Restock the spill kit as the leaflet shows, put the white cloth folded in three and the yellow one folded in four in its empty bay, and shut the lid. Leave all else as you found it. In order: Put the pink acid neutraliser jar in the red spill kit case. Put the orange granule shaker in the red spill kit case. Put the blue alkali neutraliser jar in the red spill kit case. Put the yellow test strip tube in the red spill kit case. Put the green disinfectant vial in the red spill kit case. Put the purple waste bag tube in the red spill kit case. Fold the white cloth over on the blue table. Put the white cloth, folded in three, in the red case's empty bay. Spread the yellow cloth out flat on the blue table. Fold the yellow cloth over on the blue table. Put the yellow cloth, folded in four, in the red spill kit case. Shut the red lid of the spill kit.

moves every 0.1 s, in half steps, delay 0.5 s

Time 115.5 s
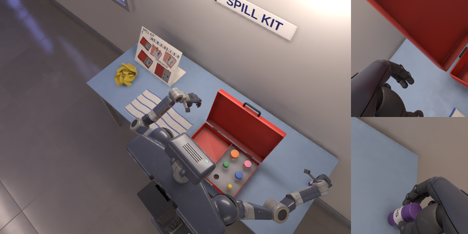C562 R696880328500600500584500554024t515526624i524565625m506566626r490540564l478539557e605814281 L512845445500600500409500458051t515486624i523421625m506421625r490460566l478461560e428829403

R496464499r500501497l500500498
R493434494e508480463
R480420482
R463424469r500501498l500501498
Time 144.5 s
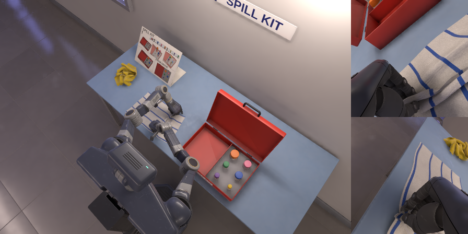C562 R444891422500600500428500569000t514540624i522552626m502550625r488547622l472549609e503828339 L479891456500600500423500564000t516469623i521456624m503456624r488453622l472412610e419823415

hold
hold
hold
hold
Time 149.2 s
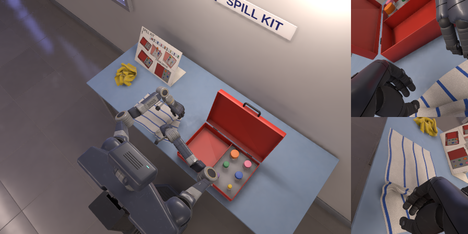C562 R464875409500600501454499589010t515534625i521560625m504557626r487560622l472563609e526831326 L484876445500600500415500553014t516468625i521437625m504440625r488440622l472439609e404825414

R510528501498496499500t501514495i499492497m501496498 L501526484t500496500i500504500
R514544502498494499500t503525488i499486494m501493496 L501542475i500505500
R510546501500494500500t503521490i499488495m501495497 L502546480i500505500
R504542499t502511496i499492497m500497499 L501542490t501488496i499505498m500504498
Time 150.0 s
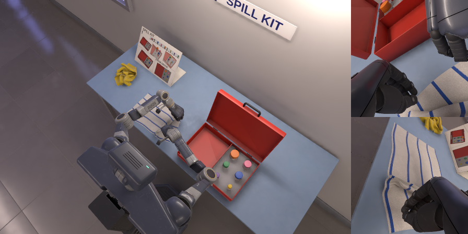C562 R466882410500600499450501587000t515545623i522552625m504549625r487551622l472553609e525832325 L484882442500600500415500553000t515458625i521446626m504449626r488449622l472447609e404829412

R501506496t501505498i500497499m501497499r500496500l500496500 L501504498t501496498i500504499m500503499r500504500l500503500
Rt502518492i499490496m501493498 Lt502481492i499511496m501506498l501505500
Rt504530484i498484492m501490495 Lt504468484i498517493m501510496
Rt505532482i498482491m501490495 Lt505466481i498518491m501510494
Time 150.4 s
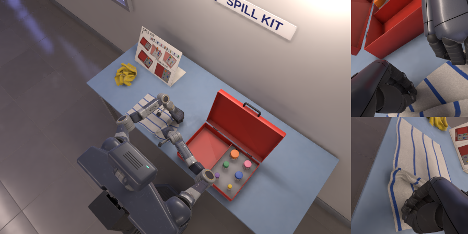C562 R466891410500600499450501586000t515543623i522553625m503549625r487551622l472553609e524836324 L484890441500600500415500553000t515454624i521446625m505450625r488449622l472447609e405832410

R502506492t505530483i498482491 L502504492i500519491
R508506479498498499500i500481491 L518504474500498500500m499510495e500502500
R516506465498496499500e522506475 L534504454m497509495
R520506458498494499500e525508470 L541504445500498500500
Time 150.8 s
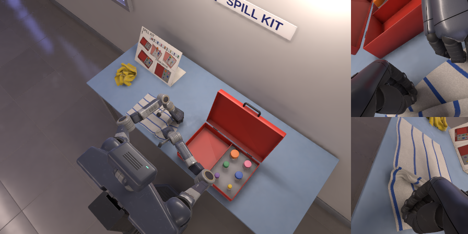C562 R466891410500600500450500586000t515545623i522551625m504547625r487548622l472550610e523836323 L484891441500600500415500553000t515454623i521447625m505451625r488453622l472450609e406833409

R520506458498494499500e522512467 L541504443499496502500
R520506460498494499500e520512466 L541504443
R518506459498494499500e518510466 L538504446500498500500t505469482m500509495
R517506461e516510467 L531504457
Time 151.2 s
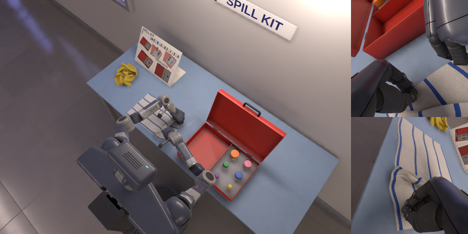C562 R467891408500600500449500586000t514547622i521552625m504547625r487547622l472549609e524837322 L487891438500600500415500553000t516453623i521446625m508451625r488453622l473452609e405833409

R514506466498498499500e512508472 L522504465
R508506479 L512504480
L504504493
hold
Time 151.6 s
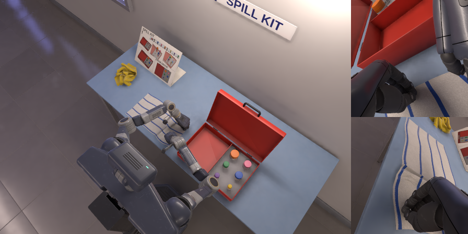C562 R471891400500600500445500584000t514548622i521552625m504547625r487547622l472549609e529839315 L496891426500600500414500551000t514452623i520446625m505452625r488453622l473452609e407835408

hold
R502478494 L499470498
R499450496t505527485m501491495 L500436500t506470483i499518491l499499500
R492432506500498500500t503513493i499492496m500501499r499508501l498507501 L501416513500504500500t504484491i500509495m501499498r499492501l497492502
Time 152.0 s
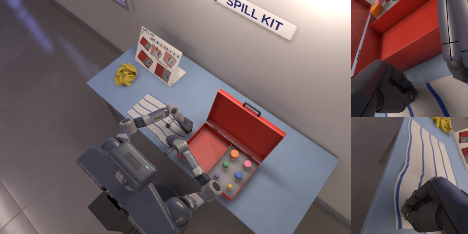C562 R473891395500600500444499583000t514548622i521552625m504547625r487547622l472549609e532840310 L500891421500600500414500551000t514452623i520446625m503452625r488453622l473452609e408836407

R479436515500494500500t501486502i500512501m499521503r499519502l498522502 L497418526500512500500t501513501i500488501m500481503r499477502l497481502
R460458532500490500500t500469503i500522501m499532502r499529501l499528501 L484434549500520500500t500535503i499479501m500472501r499471500l500470500
R446480549500486500500t500469504i501524501m500524501r500524499l502521499e468464570 L470458570500522500500t501532504i499479500m500477501r500480499e521450529
R437492559500484500500t500477501i500517499m501512498r501514498e456464573 L451488576500516500500t500525501i499484500m501487499r501492498e507464521
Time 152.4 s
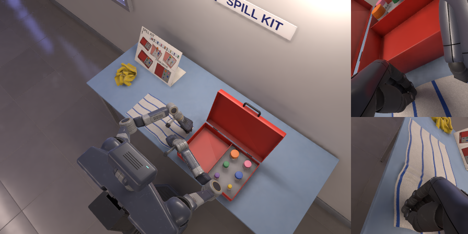C562 R473888395500600500444500583000t514548622i521552625m504547625r487547622l472549609e532840310 L500887421500600500414500551000t514451623i520446625m503452625r488453622l473452609e408836407

R435494561502484501500m500505498r501507499l502507498e445470570 L434514573i499492499m500493499r501493499l502494499e491484508
R434494558502484501500m500504499e436472563 L426524570500502500500e488492505
R442494552502486501500 L431522561m500497500e494488507
R465496529502492501500 L459514536502502501500e501492504
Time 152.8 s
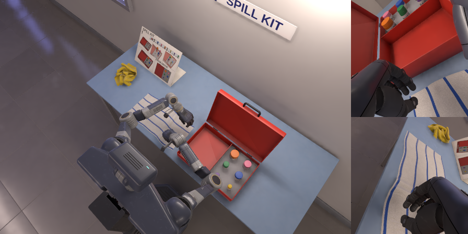C562 R467877401500600499439501579026t515529624i521568626m504572627r486571623l470573611e532834318 L498871430500600500420500560025t515470625i522431626m504430626r486428623l470427611e410828413

hold
R503498497
hold
hold
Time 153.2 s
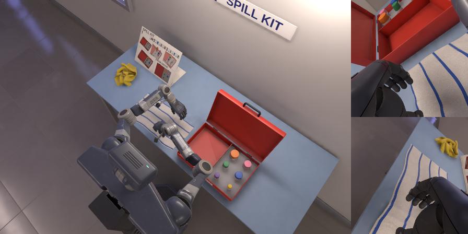C562 R453876415500600499430501571051t515514624i521580625m504580625r487581622l472582609e520826334 L483874447501600499423501564051t515486624i521420625m504420625r487420622l473418609e409822415

hold
R499500498 L496498499
R499502498
L499498496
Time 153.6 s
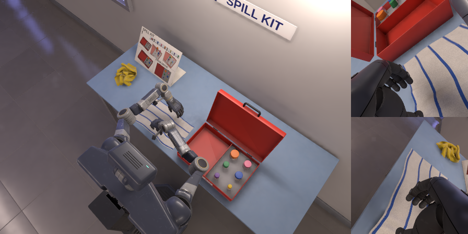C562 R450875417500600500428500570052t515513624i521580625m504580625r487581622l473583609e515825337 L480875450500600500424500565052t515487624i521420625m504420625r487419622l473417609e408822416

hold
R501498496
hold
R501510496500498500500 L501512496
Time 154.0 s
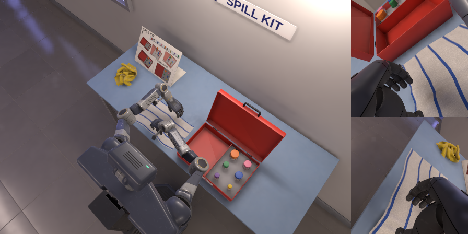C562 R450875417500600500428500570052t515513624i521580625m504580625r487581622l473583609e515825337 L480875450500600500424500564052t515487624i521420625m504420625r487419622l473417609e408822416

R502534494500496500500 L504534493500498500500
R502548494500496500500 L507548491499496502500
R502546494 L504548493
R502540494502498501500 L504542495500498500500
R501534496 L502534494
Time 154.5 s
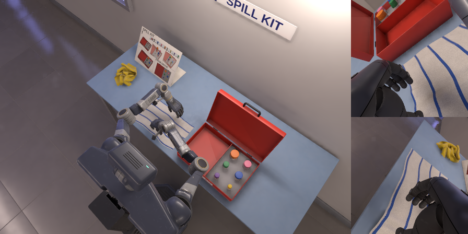C562 R450876417500600500428500570052t515513624i521580625m504580625r487581622l473583609e515825337 L480875450500600500424500564052t515487624i521420625m504420625r487419622l473417609e408822416

R499526496 L499526496
R501516498501500498500 L499518498
R501510498 L501510496
hold
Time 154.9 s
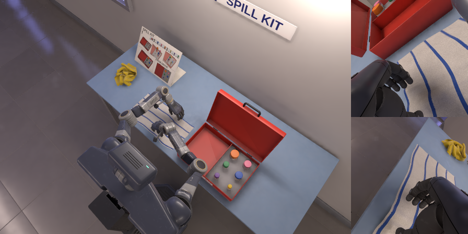C562 R450885417500600499427501568052t515513624i521580625m504580625r487581622l473583609e513829336 L481885449499600500422500563052t515487624i521420625m504420625r487419622l473417609e410825414

hold
hold
hold
R501504496t500505500i500496500m500496500r500495500l500495500 Lt500495500i500504500m500503500r500504500l500504500
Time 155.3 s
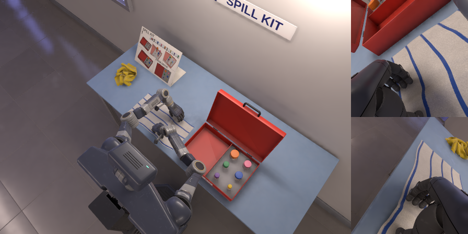C562 R450891417500600500426500567052t515513624i521580625m504580625r487581622l473583609e511831335 L481891449500600499422500563052t515487624i521420625m504420625r487419622l473417609e412827413

Rt500506500m500495500l500494500 L499506498t500494500i500505500m500504500r500505500
Rt500506500i500495500r500495500l500494500 Lr500505500l500504500
Rt500505500i500496500m500495500r500494500l500494500 Lt500495500i500504500m500504500r500505500l500505500
Rt500504500i500496500m500495500r500494500l500494500 Lt500495500i500504500m500504500r500505500
Rt500504500i500496500m500495500r500494500l500495500 Li500504500m500504500r500505500l500505500
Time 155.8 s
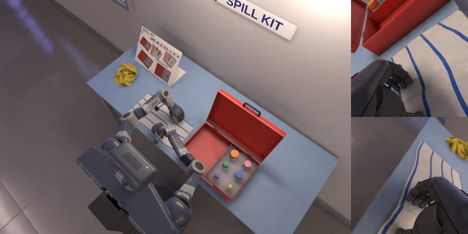C562 R450891417500600500426500567052t515513624i521580625m504580625r487581622l473583609e511831335 L481891449500600500422500563053t515487624i521420625m504421625r487419622l473417609e413827413

Rt500505500i500496500m500495500r500494500l500495500 Lt500495500i500504501m500504501r500505500l500505500
Rt500505500i500496500m500495500r500494500l500495500 Lt500495500i500504501m500504501r500505500l500505500
Rt500505500i500496500m500495500r500494500l500495500 Lt500495500i500505500m500504500r500505500l500505500
Rt500506500i500497500m500495500r500494500l500495500 Lt500495500i500507500m500505500r500505500l500505500
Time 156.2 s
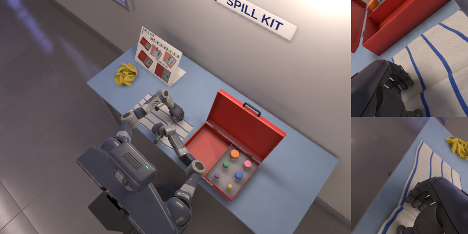C562 R450891417500600500426500567041t515518624i521575625m504574625r487573622l472574609e511831335 L481891449500600500422500563044t515484624i521425625m504425625r487426622l473424609e413827413

Rt500506500i500497501m500495500r500494500l500495500 Lt500495500i500507500m500505500r500505500l500505500
Rt500506500i500497501m500495500r500494499l500495500 Lt500494500i500506500m500505500r500505500l500505500
Rt501506500i500496500m500495500r500494499l500495500 Lt500494500i500507500m500505500r500505500l500505500
Rt500506500i500494500m500495500r500494500l500495500 Lt500494500i500506500m500505500r500505500l500505500
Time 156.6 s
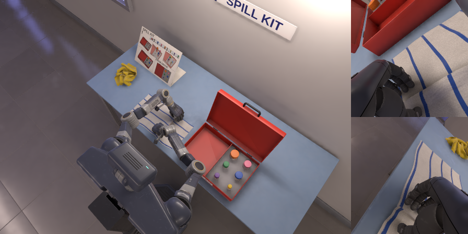C562 R450891417501600500426500568031t515522625i521569625m504567625r487565622l472567609e511831335 L481891449500600500422500563034t515479625i521429626m504431625r487433622l473431609e413827413

Rt500506500i500494500m500495500l500495500 Lt500494500i500507500m500505500r500505500l500505500
Rt500507500i500494500m500495500r500495500l500495500 Lt500494500i500507500m500505500r500505500l500505500
Rt500507500i500494500m500495500r500494500l501495500 Lt500494500i500507500m500505500r500505500l500505500
Rt500507500i500493500m500494500r500494500l501495500 Lt500493499i500508499m500505500r500505500l500506500
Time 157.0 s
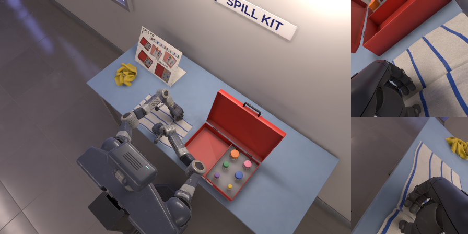C562 R450891417500600500426500568021t515528625i521566626m504561625r487558622l472561609e511831335 L481891449500600499422500563024t515475625i521436626m504436625r487439622l472436609e413827413

Rt500508499i500493499m500494499l500495500 Lt500492499i500508498m500505500r500505500l500506500
Rt500508499i500493499m500494499 Lt500493500i500507498m500505500r500505500l501506500
Rt500506499i500493499m500494499l500498500 Lt500498499i499503499m500505500r500504500
Rt500504499i500493499 Li499502499m500506500
